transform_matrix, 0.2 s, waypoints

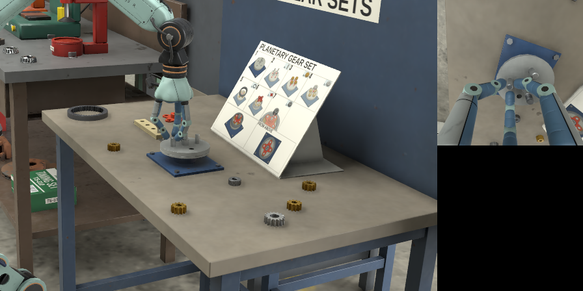R 294 -488 83, 0 -1 -100, 86 -51 0, 17, tips 0 -16 146, 14 8 146, -15 8 147. Base. Camera -891 -1692 619, 71 63 -32, 67 -74 5
matrix: 0.507 0.862 0.001 0.294 0.862 -0.507 -0.005 -0.488 -0.004 0.004 -1.000 0.083; gripper: 0.017; thumb: 0.000 -0.016 0.146; index: 0.014 0.008 0.146; middle: -0.015 0.008 0.147
base: 0.000 0.000 0.000

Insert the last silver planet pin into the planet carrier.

matrix: 0.506 0.862 0.000 0.307 0.862 -0.506 -0.004 -0.468 -0.004 0.003 -1.000 0.116; gripper: 0.022; thumb: 0.000 -0.019 0.146; index: 0.017 0.010 0.146; middle: -0.016 0.010 0.147
